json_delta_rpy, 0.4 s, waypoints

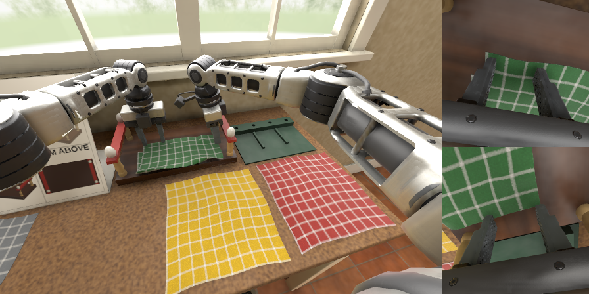R 559 -151 51, -2 -13 -99, 99 -10 0, 49. L 599 48 48, 0 0 -100, -6 -100 0, 46. Base. Head -18 42. Camera 120 -26 407, 71 -23 -67, -31 -95 0

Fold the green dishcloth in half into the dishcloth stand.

{"right": {"position": {"x": -0.1, "y": -0.2, "z": -13.7}}, "left": {"position": {"x": 3.9, "y": 0.5, "z": -12.3}, "rotation": {"roll": 0.1, "pitch": -0.1, "yaw": 0.0}}, "base": {"forward": 0.0, "left": 0.1, "turn_left": 0.0}}
